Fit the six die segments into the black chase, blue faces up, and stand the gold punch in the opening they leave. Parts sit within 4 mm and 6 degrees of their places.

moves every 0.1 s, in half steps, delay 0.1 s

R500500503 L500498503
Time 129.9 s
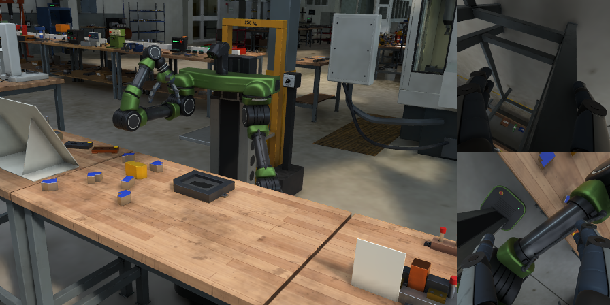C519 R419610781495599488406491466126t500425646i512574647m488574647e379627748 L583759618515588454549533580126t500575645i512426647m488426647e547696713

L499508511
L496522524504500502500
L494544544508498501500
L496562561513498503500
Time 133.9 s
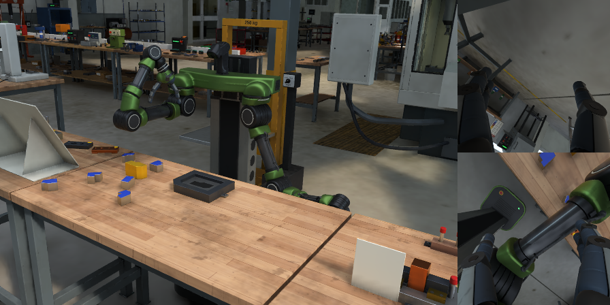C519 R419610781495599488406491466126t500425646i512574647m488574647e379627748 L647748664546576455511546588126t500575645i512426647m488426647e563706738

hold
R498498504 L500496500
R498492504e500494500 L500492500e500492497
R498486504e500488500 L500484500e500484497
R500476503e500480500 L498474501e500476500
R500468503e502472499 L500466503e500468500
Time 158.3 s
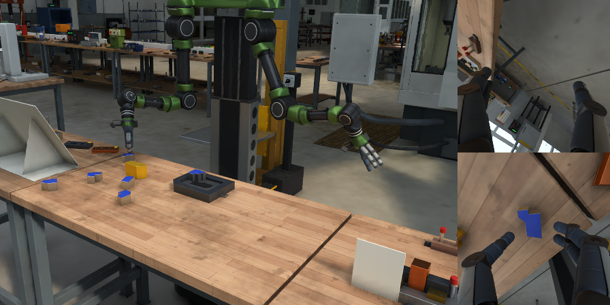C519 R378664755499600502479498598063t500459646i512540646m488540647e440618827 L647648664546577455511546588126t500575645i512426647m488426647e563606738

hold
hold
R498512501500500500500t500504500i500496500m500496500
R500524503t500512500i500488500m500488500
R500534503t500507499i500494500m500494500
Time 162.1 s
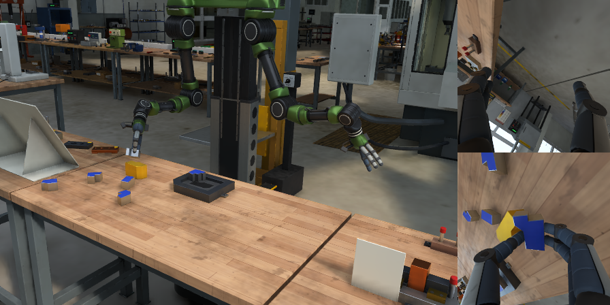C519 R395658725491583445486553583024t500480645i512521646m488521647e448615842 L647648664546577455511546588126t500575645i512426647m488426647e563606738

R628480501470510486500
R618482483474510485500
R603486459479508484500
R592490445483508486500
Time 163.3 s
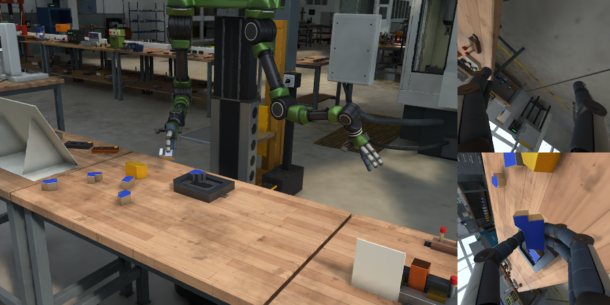C519 R435653708496568427509573568024t500480644i512521646m488521647e435615846 L647648664546576455510546588126t500575645i512426647m488426647e563607738

R604494425516522476500
R610494422524524475500 L500498503
R609494425529526476500
R603494430535526476500
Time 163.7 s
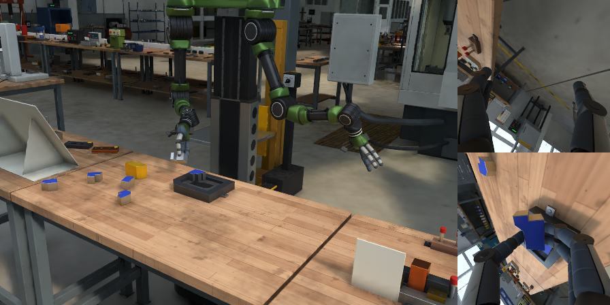C519 R450653696497574433525565571024t500480644i512521646m488521647e434618829 L647649664546577455511546588126t500575645i512426647m488426647e563606738

R594494438540524480500
R582494445543520483500
R573496453544518484500
R562496459547516487500
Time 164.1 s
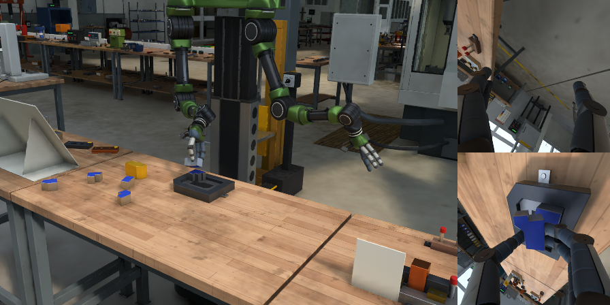C519 R466653685498587450543546578024t500480644i512521646m488521647e442616807 L647649664546577455510546588126t500575645i512426647m488426647e563607738

R553498467548516489500
R542498473549514493500
R534500482547512495500
R525498490546510496500
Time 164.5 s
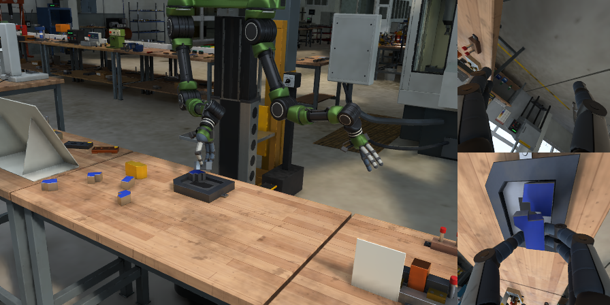C519 R475654679501597475552521583024t500480644i512521646m488521647e451609788 L647649664546577455511546588126t500575645i512426647m488426647e563607739

R517500496539508497500
R508504501530506499500
R504508505518504500500
R501506504
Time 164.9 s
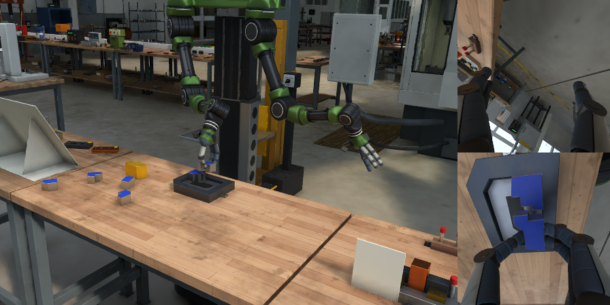C519 R479655678502600498557501582024t500480644i512521646m488521647e455602774 L647649664546577455511546588126t500575645i512426647m488426647e563607739

hold
hold
hold
R500502503503500500500
R500508503507498502500
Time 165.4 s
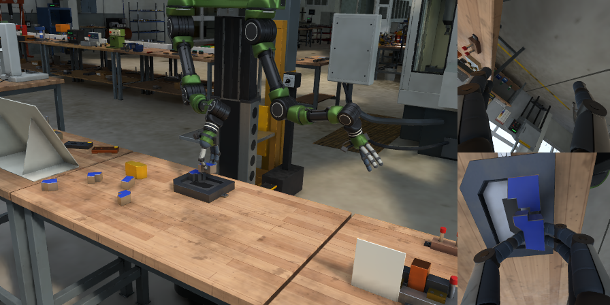C519 R479656678501600502557498582024t500480644i512521646m488521646e456600772 L647649664546577455510546588126t500575645i512426647m488426647e563607739

R500514503508498501500
R500518503
R500524503
R498530501
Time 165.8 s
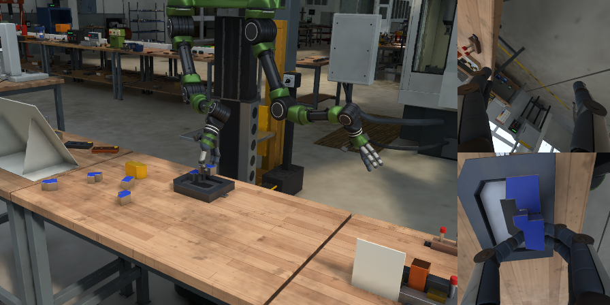C519 R479659678501600506557495582024t500480644i512521646m488521646e457599770 L647649664546577455511546588126t500575645i512426647m488426647e563607739

R497536503
R498538504
R498530504
R499520506
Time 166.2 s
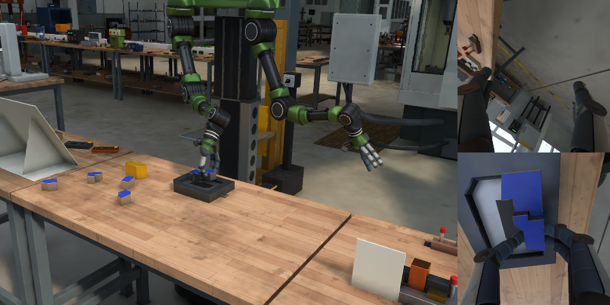C519 R479665678501600506557495582024t500480645i512521646m488521646e457598770 L647648664546577455511546588126t500575645i512426647m488426647e563607739

R499510506
R499506506
R498502507
Ri500476490m500476490
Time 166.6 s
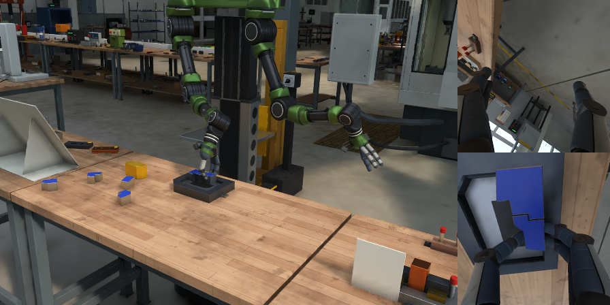C519 R479668678501600506557495582024t500480644i512521646m488521646e457598769 L647648664546577455511546588126t500575645i512426647m488426647e563607739

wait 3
R501504504t500513496i500488496m500487496
Rt500501500i500499500m500499500
Rt500499500i500501500m500501500
Rt500498500i500503500m500503500
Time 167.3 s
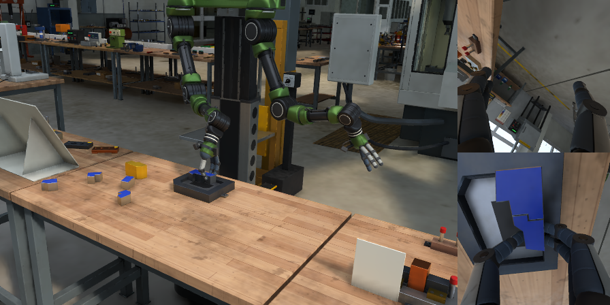C519 R479668678501600505557495582026t500478645i512522647m488522647e457598769 L647648664546576455511546588126t500575645i512426647m488426647e563607739

Rt500497500i500504500m500504500
R498502504t500495500i500505500m500505500
Rt500494500m500506500
Rt500496500m500507500
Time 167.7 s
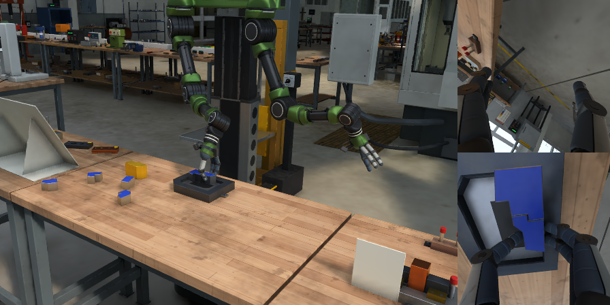C519 R479668678501600506557495582035t500473645i512527647m488525646e457598769 L647649664546577455511546588126t500575645i512426647m488426647e563607739

Rm500506501
hold
Rm500503501
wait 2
R498480504
R498460504m500502501
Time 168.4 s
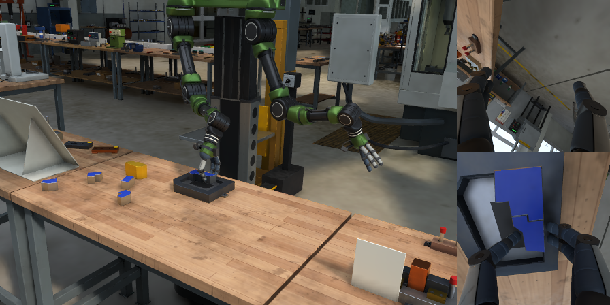C519 R479668678501600506557495582040t500471645i512528646m488529646e457598769 L647648664546577455511546588126t500575645i512426647m488426647e563607739

R500438503m500500501
R500428503m500498500
R500434503
R500446503m500498499
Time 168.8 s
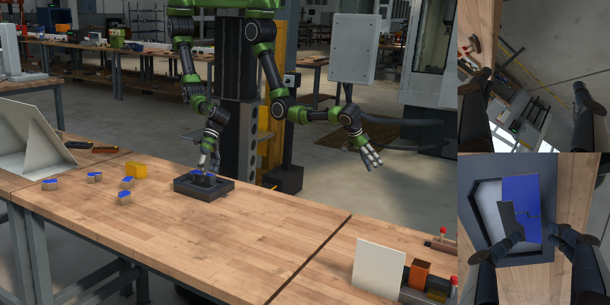C519 R479660679501600506557495582040t500471645i512528646m488530647e456599771 L647648664546577455511546588126t500575645i512426647m488426647e563607739

R500466503
hold
hold
hold
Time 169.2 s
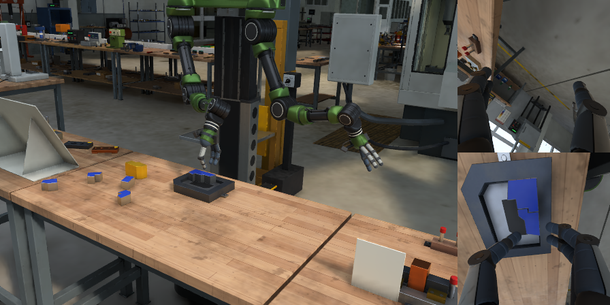C519 R479654679501600506557495582039t500471645i512528646m488528646e456599771 L647649664546577455510546588126t500575645i512426647m488426647e563607739

hold
B503501500
B511504500
R498498501 B523509500
B534514500
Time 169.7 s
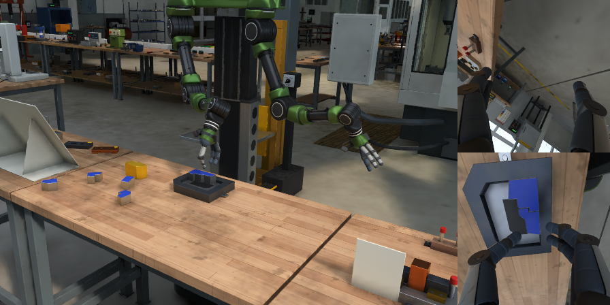C519 R479654678501600506557495582039t500471645i512528646m488528646e456599769 L647648663546576454510546588126t500575645i512426647m488426647e562607737

B544518499
B550521499
B553522499
B552522500
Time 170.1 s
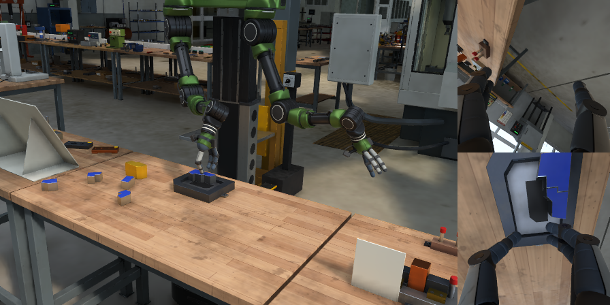C519 R477654655501600506557495582039t500471645i512528646m488528646e454598744 L645649640545577454511546588126t500575645i512426647m488426647e560607712

B549520500
B542517500
B533513499
B523509499
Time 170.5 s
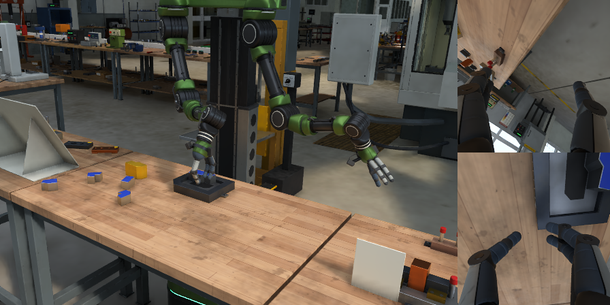C519 R475654635501600506557494582039t500471645i512528646m488528646e452599728 L642649621546577455511546588126t500575645i512426647m488426647e558607696

B511505500
hold
hold
hold
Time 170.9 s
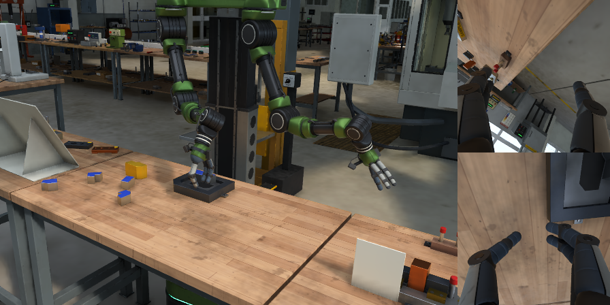C519 R474654629501600506557494582039t500471645i512528646m488528646e451599722 L642649614546577455511546588126t500575645i512426647m488426647e557607690

hold
hold
hold
hold
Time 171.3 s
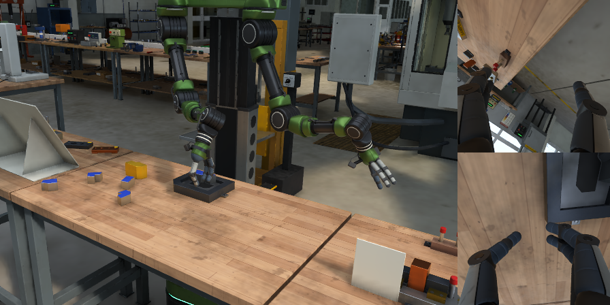C519 R474654630501600506557495582039t500471645i512528646m488528646e452599722 L642648615545576454511546588126t500575645i512426647m488426647e558607689

hold
hold
hold
hold
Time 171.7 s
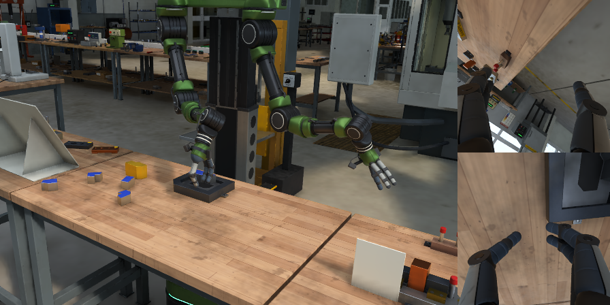C519 R474654630501600506557495582039t500471645i512528646m488528646e452599722 L642648615545577454511546588126t500575645i512426647m488426647e557607689

hold
hold
R481494511501506502500t500493500i500508500m500507500
R460490523503512503500t500484500i500516500m500516500
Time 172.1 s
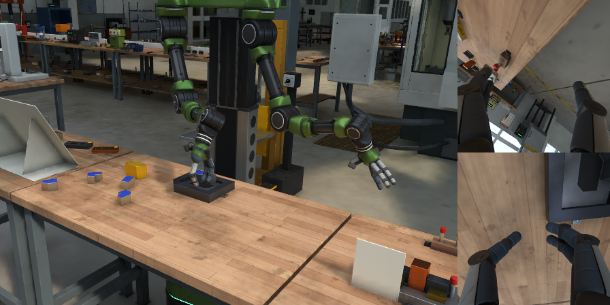C519 R474654630501600506557495582039t500471645i512528646m488528646e452599722 L642649615545577454511546588126t500575645i512426647m488426647e558607689

R428490539507518505500t500482500i500518500m500518500
R404492551508520506500
R386494561508522506500i500507500
R375496565508522506500
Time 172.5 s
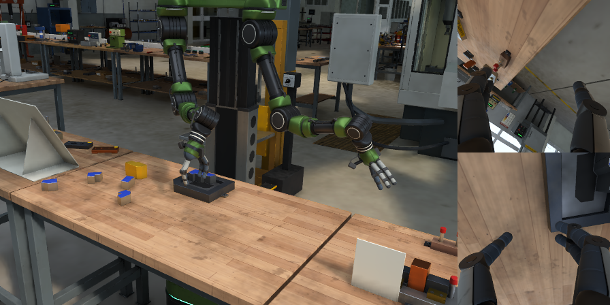C519 R465653634499600508563494577072t500454645i512544647m488544647e448602725 L642648615545577454511546588126t500575645i512426647m488426647e557607689

R372498568508522506500
R369498567508522506500
R369500567508520506500
R369500567508520506500
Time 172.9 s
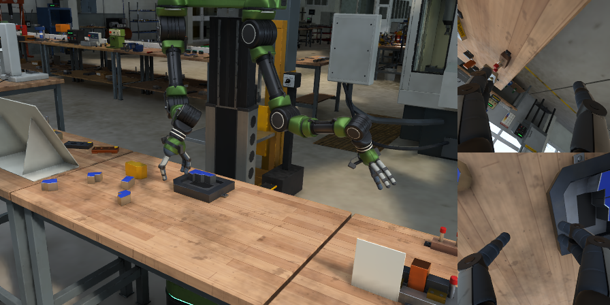C519 R442653645497599513574493567077t500452645i512546647m488547646e438609735 L642648615545577454511546588126t500575645i512426647m488426647e558607689

R369502567508520506500
R369502567508520506500
R369504567508520506500
R369504567508520506500
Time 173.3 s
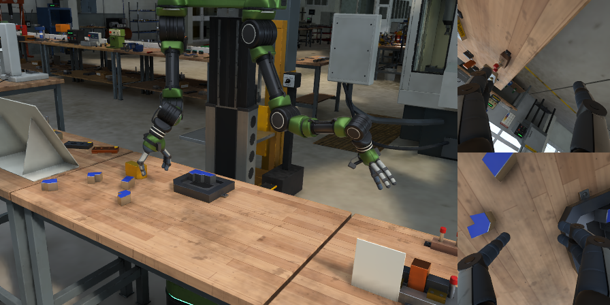C519 R423653655496598517580493559077t500452645i512546647m488547646e433612741 L642648615545577454511546588126t500575645i512426647m488426647e558607689

R369506567508520506500
R369506567508520506500
R369508567508520506500
R369508567508522506500
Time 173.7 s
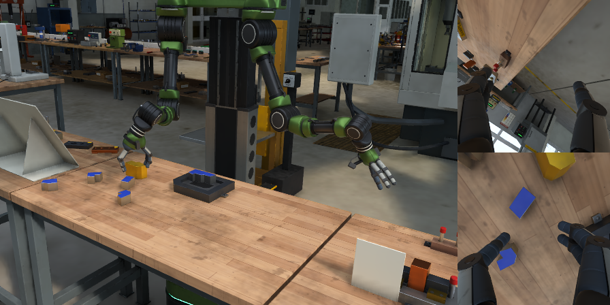C519 R400654666496597522587493548077t500452645i512547647m488547646e427614748 L642648615545577454511546588126t500575645i512426647m488426647e558607689

R369510567509522508500
R369512567509522508500
R370516566508522509500
R372518565506522508500
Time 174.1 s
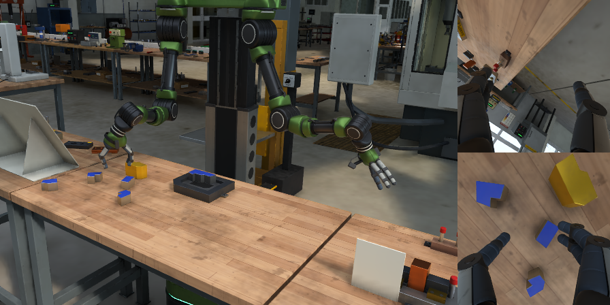C519 R381655676495596527592494538077t500452645i512547647m488547646e424614750 L642648615545577454511546588126t500575645i512426647m488426647e558607689

R379522561508522506500
R391526557508522506500
R419532544508518506500
R446534529505512506500
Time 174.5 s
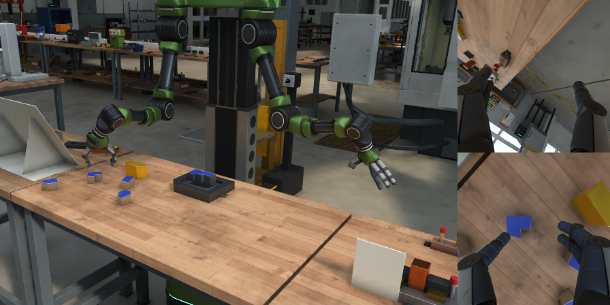C519 R359660686496595532597496525077t500452645i512547647m488547646e417613749 L642648615545577454511546588126t500575645i512426647m488426647e558607689

R473526515
R488516507
hold
R498502504500502500500
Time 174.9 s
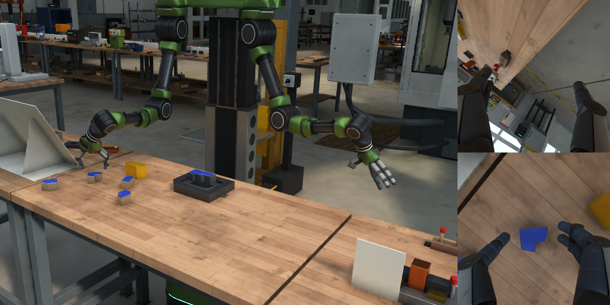C519 R355664689495594534598497521077t500452645i512547647m488547646e416613749 L642649615545577454511546588126t500575645i512426647m488426647e558607689

hold
R500500503
hold
hold
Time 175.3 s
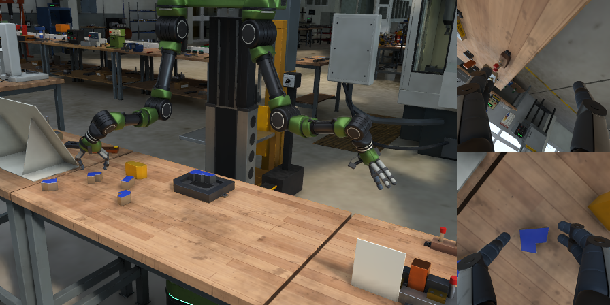C519 R354664689496594534598497520077t500452645i512547647m488547646e416613749 L642648615545576454511546588126t500575645i512426647m488426647e558607689

R501512502t500504500i500498500m500498500
R501524502498500501500t500512500i500492500m500491500
R501534502t500505500i500497500m500497500
R498536501t500512499i500490499m500489499
R498536501t500496500i500502500m500502500
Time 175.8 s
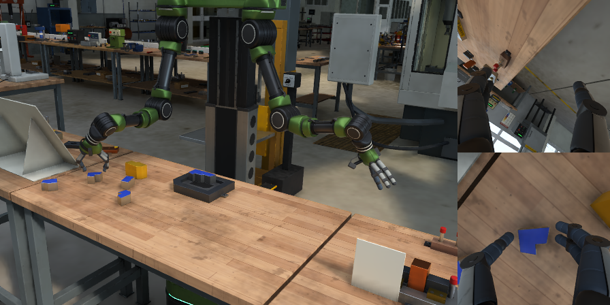C519 R355667689495594534598498520064t500460645i512542647m488542646e417613749 L642649615545577454511546588126t500575645i512426647m488426647e558607689

R498532501
R500522503
Ri500502500
hold
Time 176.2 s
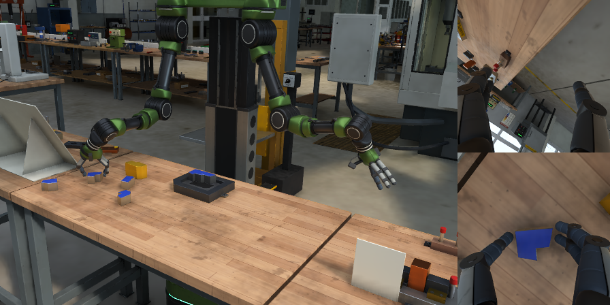C519 R355672688495594534598498520068t500457645i512543647m488542646e416613749 L642648615545577454511546588126t500575645i512426647m488426647e558607689

hold
hold
Rt500505500i500495500m500495500
hold
Rt500505500i500495500m500495500
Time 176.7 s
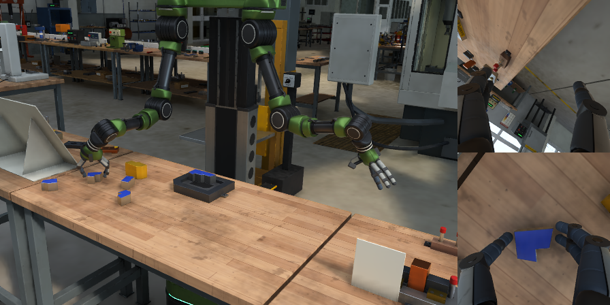C519 R355673688495594534598498520066t500458645i512542647m488541646e416613749 L642648615545577454511546588126t500575645i512426647m488426647e558607689

Rt500505500i500495500m500495500
Rt500505500i500495500m500495500
Rt500505500i500495500m500495500
Rt500499500i500501500m500495500
Rt500499500i500501500m500495500
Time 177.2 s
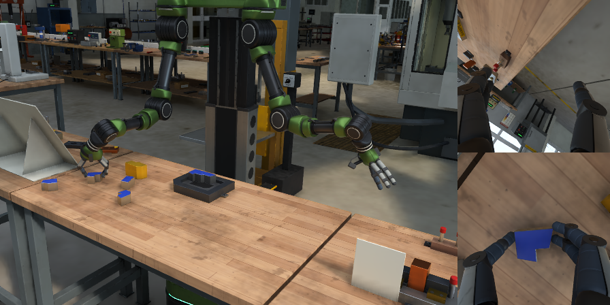C519 R355673688495594534598498520056t500463645i512537647m488535646e416613749 L642648615545577454511546588126t500575645i512426647m488426647e558607689

Rm500495500
Rt500505500i500496500m500497500
Rt500517497i500487498m500489498
Rt500527493i500479496m500481495
R500488503t500530490i500477494m500477493
R503468503500504500500t500530490i500475494m500476493
R511452501497512503500m500475493
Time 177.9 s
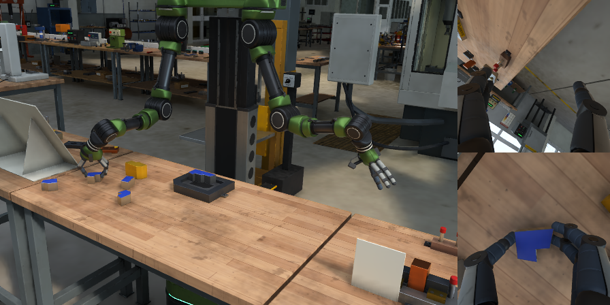C519 R355673689495594534598498520051t500466645i512537647m488531646e416613749 L642648615545577454511546588126t500575645i512426647m488426647e558607689

R524442498491522505500
R539442496485532510500
R550448495479536512500
R560456494473540515500
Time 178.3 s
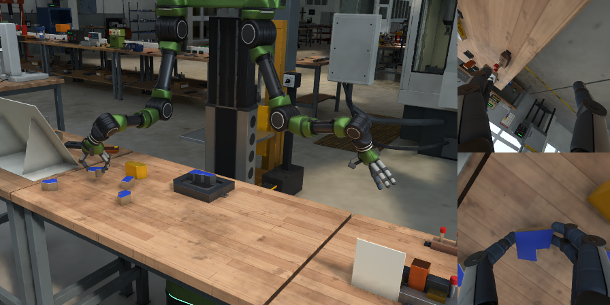C519 R358665688496595531599501511051t500466645i512536647m488531647e418614750 L642648615546577454511546588126t500575645i512426647m488426647e558607689

R566464495469540513500
R570468494468540508500
R575472493468538506500
R577474493467538501500
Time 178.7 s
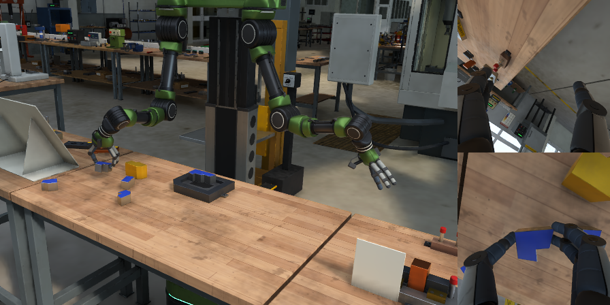C519 R368659686494598516599508488051t500466645i512536647m488531647e422615755 L642648615545577454511546588126t500575645i512426647m488426647e558607689

R581476495465538498500
R583478493464538494500
R585480492464536491500
R585482492466534487500
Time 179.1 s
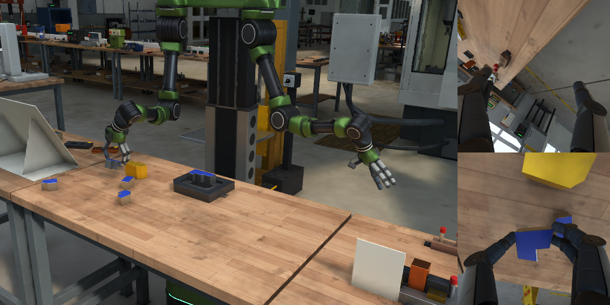C519 R381656684496600498594504466051t500466645i512536647m488531647e426617760 L642648615545577454511546588126t500575645i512426647m488426647e558607689

R585482492465534483500
R586484494465532480500
R583484493467530476500
R586486494467528473500
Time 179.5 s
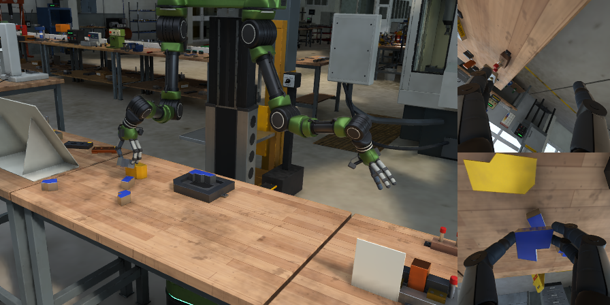C519 R395654682501598479586488450050t500466645i512536647m488531647e429617767 L642648615545577454511546588126t500575645i512426647m488426647e558607689

R585488492469528469500
R585488492472528466500
R585490492474526462500
R586490491477524460500
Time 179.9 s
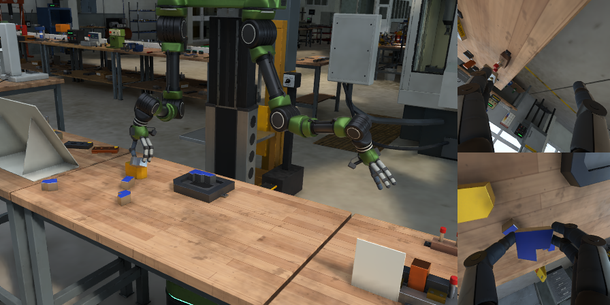C519 R411652680513591460571463440050t500466645i512536647m488531647e431618774 L642648615545577454511546588126t500575645i512426647m488426647e558607689

R586492491481524458500
R586492491485524457500
R586494491490524456500
R589494491496522454500
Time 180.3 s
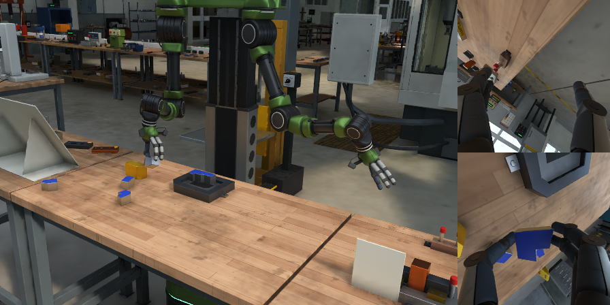C519 R424651678525582449554445437050t500466645i512536647m488531647e431618778 L642648615545577454511546588126t500575645i512426647m488426647e558607689

R588494490499522454500
R589494488503522453500
R589496488506524454500
R589496488511524454500
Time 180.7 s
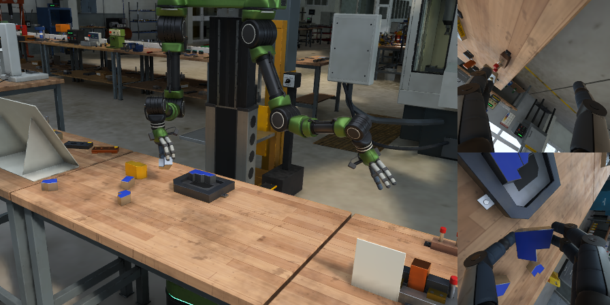C519 R438650675537574444530433432050t500466645i512536647m488531647e431618779 L642648615545577454511546588126t500575645i512426647m488426647e558607689

R588496490517524458500
R586496488521526462500
R586498488526526465500
R583500488528528469500
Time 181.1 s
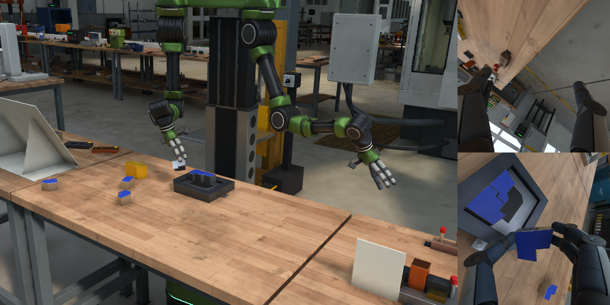C519 R453650673546568443504435424050t500466645i512536647m488531647e431618776 L642648615545577454511546588126t500575645i512426647m488426647e558607689

R582500489531528472500
R579500489533530478500
R578500490535530479500
R575502490536532483500
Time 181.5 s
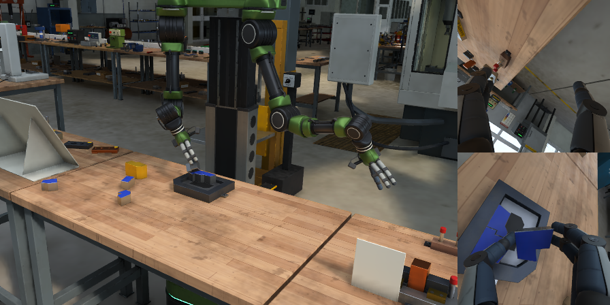C519 R467651671548570447481450416050t500466645i512536647m488531647e431618770 L642649615545577454511546588126t500575645i512426647m488426647e558607689

R572502490537532488500
R568504491538532492500
R563506492539534496500
R555506494538532502500
